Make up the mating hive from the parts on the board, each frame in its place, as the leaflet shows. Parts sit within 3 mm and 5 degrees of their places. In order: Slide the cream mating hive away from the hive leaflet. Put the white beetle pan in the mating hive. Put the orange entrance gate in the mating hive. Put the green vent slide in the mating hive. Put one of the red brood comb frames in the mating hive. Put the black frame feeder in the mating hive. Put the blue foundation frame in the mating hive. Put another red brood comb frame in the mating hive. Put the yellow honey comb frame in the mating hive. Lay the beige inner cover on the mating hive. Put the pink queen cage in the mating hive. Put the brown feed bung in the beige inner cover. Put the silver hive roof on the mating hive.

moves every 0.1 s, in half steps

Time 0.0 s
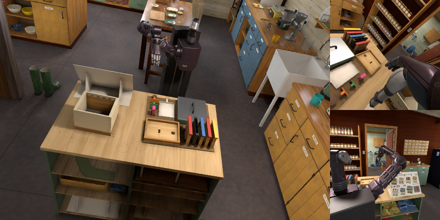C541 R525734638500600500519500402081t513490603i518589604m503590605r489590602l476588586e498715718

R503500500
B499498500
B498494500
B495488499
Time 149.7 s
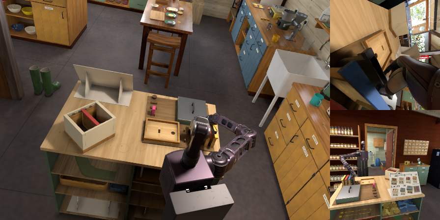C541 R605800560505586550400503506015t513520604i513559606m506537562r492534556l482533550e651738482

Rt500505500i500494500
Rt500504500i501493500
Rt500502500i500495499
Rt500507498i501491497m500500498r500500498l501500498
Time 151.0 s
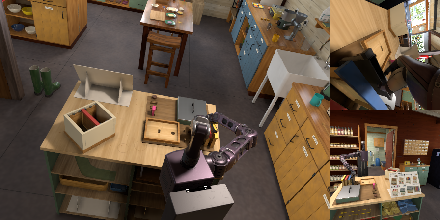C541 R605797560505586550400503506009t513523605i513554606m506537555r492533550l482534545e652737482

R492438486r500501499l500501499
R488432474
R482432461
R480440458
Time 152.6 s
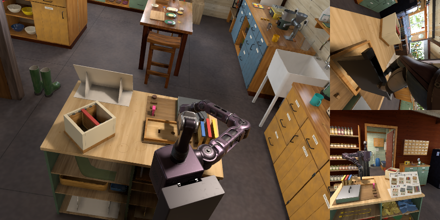C541 R570779562499586551400503494009t513523605i513554606m506537554r492535548l482535544e639729491

B545543563
B545543563
B541539558
B535533550
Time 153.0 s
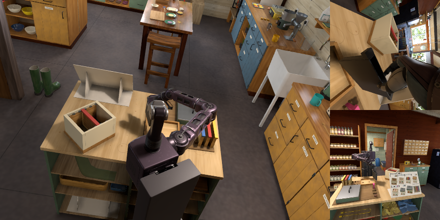C541 R519779573491586549403503477009t513523605i513554606m506537554r492535548l482535544e600729515

B526524537
B516514522
hold
hold
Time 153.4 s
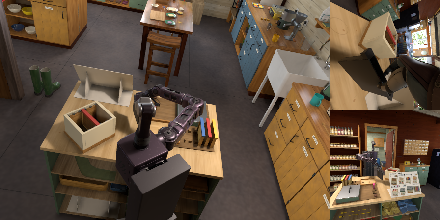C541 R504779574488586549404503472009t513523605i513554606m506537554r492535548l482535544e583729522

hold
hold
hold
hold
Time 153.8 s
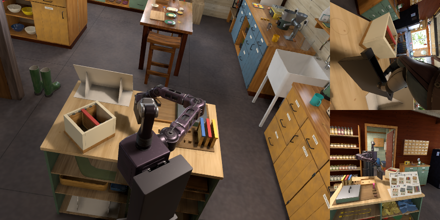C541 R504779574488586549404503472009t513523605i513554606m506537554r492535548l482535544e583729522

hold
hold
R483486491500496500500
R459472484500490500500
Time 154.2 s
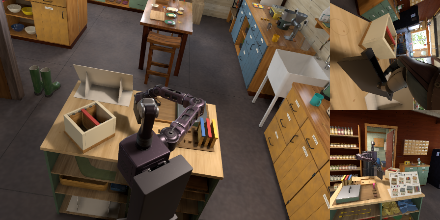C541 R502778574487586549405503470009t513523605i513554606m506537554r492535548l482535544e583729523

R434454478500484500500
R421446473500480500500
R411438470500478500500
R411438470500478500500
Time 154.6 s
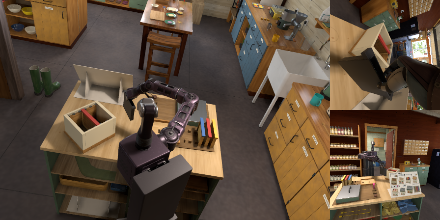C541 R489769569482586547409503459009t513523605i513554606m506537554r492535548l482535544e574726527

R411436470500478500500e431466526
R411438470502478499500t499509497e430466521
R413436469502476499500e424468519
R411438468500476500500
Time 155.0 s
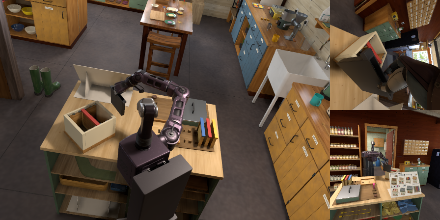C541 R468755562474587543418504443009t512524604i513554606m506537554r492535548l482535544e559720532

R410436469500476500500
R410446469500478500500
R417480471500480500500
R430520476500484500500
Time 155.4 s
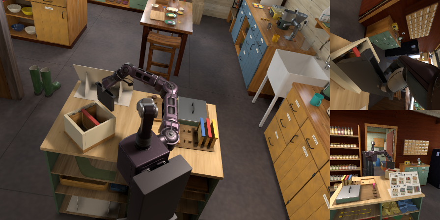C541 R453747557469587539427504432009t512524604i513554606m506537554r492535548l482535544e542716533

R458544485501490502500
R484544492501496502500e490516503
R499528496
Rt502509498
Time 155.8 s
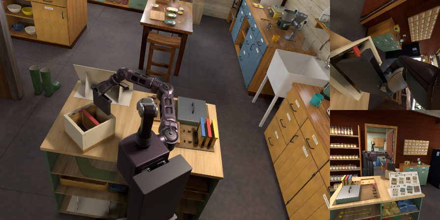C541 R447755555467587537430504429009t512524604i513554606m506537554r492535548l482535544e537720534

hold
hold
hold
R500520497500500503500
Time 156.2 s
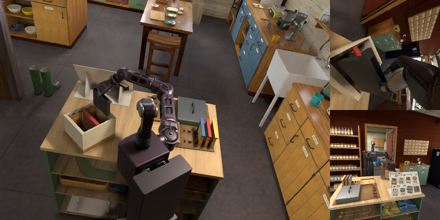C541 R447755555467587537430504429009t513523604i513554606m506537554r492535548l482535544e537720534

R499544496500502503500
R499572496
R498590497
R499600496503500498500e501546502
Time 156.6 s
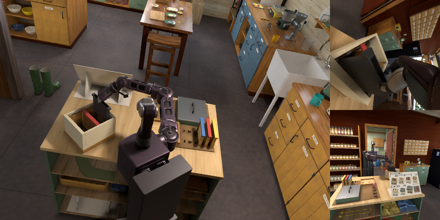C541 R447771555466586537429503430009t513523604i513554606m506537554r492535548l482535544e538727534

R500594497e496538501
R499574496
R499554496502500499500
R499526496
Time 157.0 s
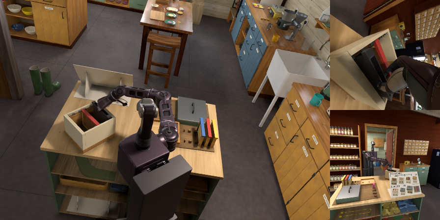C541 R447784555467586538429504430009t513523604i513554606m506537554r492535548l482535544e537734534

hold
hold
hold
Rt499509498
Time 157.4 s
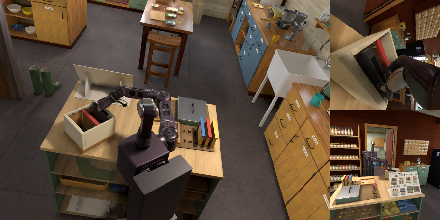C541 R447786555468586539429505430009t513523604i513554606m506537554r492535548l482535544e537735534

R500498497
R500500497503498500500
R500504497
R500508497
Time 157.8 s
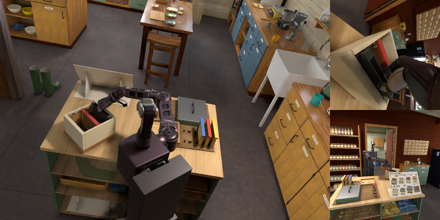C541 R447786555467586539430506429009t512523604i513554606m506537554r492535548l482535544e537735534

R499510498
R498506497500498500500
hold
hold
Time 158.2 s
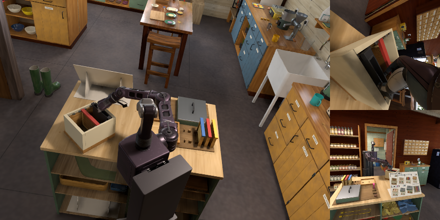C541 R447788555467586539430505428009t512524604i513554606m506537554r492535548l482535544e537736534

hold
R500498497500502500500
R502498496500504500500t502509498
R502498496500504500500
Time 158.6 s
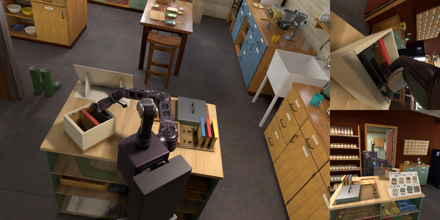C541 R447788555467586539429505430009t512524604i513554606m506537554r492535548l482535544e537736534

R500498497497504500500
hold
R500500497498504501500
hold
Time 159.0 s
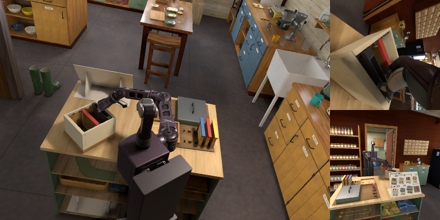C541 R447788555468586539427504431009t512524604i513554606m506537554r492535548l482535544e537736534

hold
hold
Rt501505499i501494499
Rt500501500i500499500
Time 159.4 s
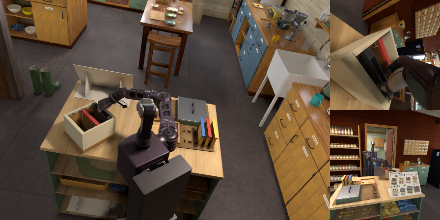C541 R447788555468586539427504431009t512524604i512555606m506537554r492535548l482535544e538736534

Rt500498500i500502500
Rt500495500i500503499
hold
hold
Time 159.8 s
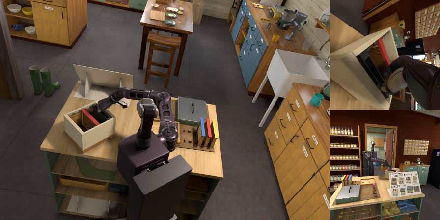C541 R447788555468586539427504431011t512523604i512558605m506537554r492535548l482535544e538736534

Ri500501500
Rt501495501
R500492497t501494501
R500476497t501493501
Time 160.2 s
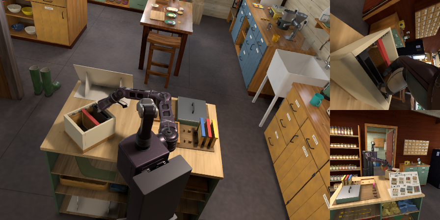C541 R447787555468586539427504431014t512521604i512558606m506537554r492535548l482535544e538736534

R505458494
R511444481t500499500i500501500m500500502r500500502l500500501
R516444472t500503500m500500505r500498503l500499503
R518454471t500504500i500499500r500499505e527466499
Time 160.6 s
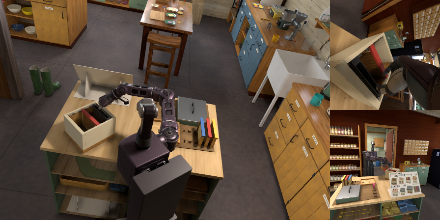C541 R449778553468586539427504431017t512518605i512559606m506537556r492535550l482535545e541731534

R514470479i500499500m499500505l501498504
R506486488m499500502
Rm500500502r500500502
Rm500500502l500500502
hold
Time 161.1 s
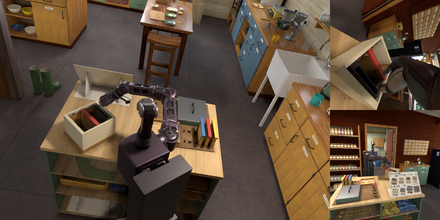C541 R451774550468586539427504431014t512521605i513558606m505536561r492534554l482533549e544727534

R500498497r500500501
B496496497
B490489490
B481480482
